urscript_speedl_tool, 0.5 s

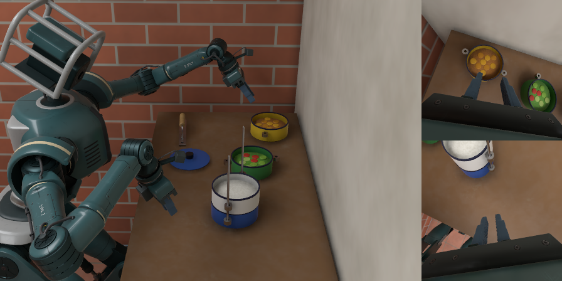R -105 852 1144, 31 92 22, 57 0 -82, 18. L 142 838 1776, 58 81 -8, -1 -10 -100, 40. Base. Camera 1775, 0 50 87, 100 0 0

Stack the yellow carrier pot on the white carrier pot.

speedl(in_tool([-0.043, 0.036, -0.013, 0.00, 0.00, 0.01]), a=5) # right
rq_move(214) # right
speedl(in_tool([0.022, -0.128, 0.137, 0.38, -0.34, -0.32]), a=5) # left
rq_move(161) # left
set_base([0.000, 0.000, 0.000])
